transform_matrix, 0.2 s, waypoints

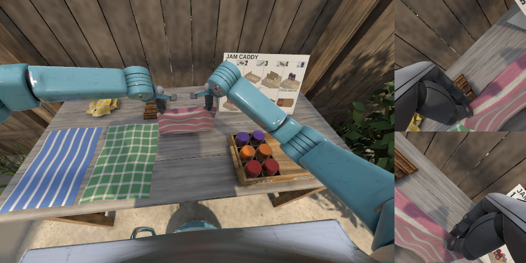R 573 -91 980, 1 0 -100, 100 0 1, 0, tips 15 33 124, 21 46 124, 4 45 125. L 567 105 981, 1 0 -100, -100 0 -1, 0, tips 15 -35 125, 21 -49 125, 5 -49 126. Base. Camera 129 -6 1395, 60 -5 -80, -8 -100 0
right matrix: -0.002 1.000 0.013 0.573 1.000 0.002 -0.001 -0.091 -0.001 0.013 -1.000 0.980; gripper: 0.000; thumb: 0.015 0.033 0.124; index: 0.021 0.046 0.124; middle: 0.004 0.045 0.125
left matrix: -0.001 -1.000 0.009 0.567 -1.000 0.001 -0.002 0.105 0.002 -0.009 -1.000 0.981; gripper: 0.000; thumb: 0.015 -0.035 0.125; index: 0.021 -0.049 0.125; middle: 0.005 -0.049 0.126
base: 0.000 0.000 0.000

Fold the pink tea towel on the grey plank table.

right matrix: -0.003 1.000 0.018 0.588 1.000 0.003 0.001 -0.091 0.001 0.018 -1.000 0.986; thumb: 0.019 0.067 0.108; index: 0.018 0.025 0.113; middle: 0.005 0.036 0.119
left matrix: 0.000 -1.000 0.013 0.582 -1.000 0.000 -0.002 0.106 0.002 -0.013 -1.000 0.987; thumb: 0.019 -0.071 0.108; index: 0.018 -0.026 0.113; middle: 0.005 -0.037 0.119
